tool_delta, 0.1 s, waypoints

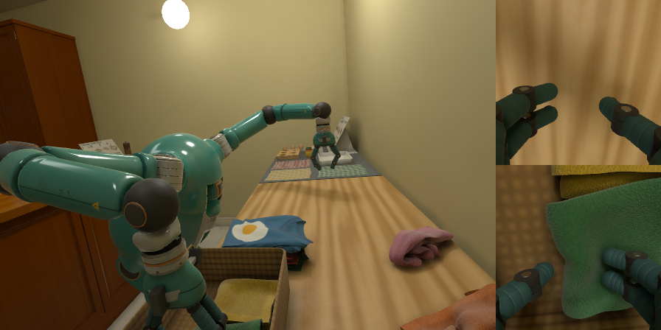R -128 336 341, 6 100 0, 97 -6 -23, 43, tips 0 -31 145, 12 30 146, -12 29 146. L 304 257 1125, -1 100 0, 97 1 -24, 37, tips 0 28 145, 12 -26 146, -12 -26 146. Base. Camera 1156, -2 18 98, 99 12 0

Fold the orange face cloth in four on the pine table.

R501497497499500500499t500500500i500500500m500500500 L500500500500500500501t500500500i500500500m500500500 B500500500
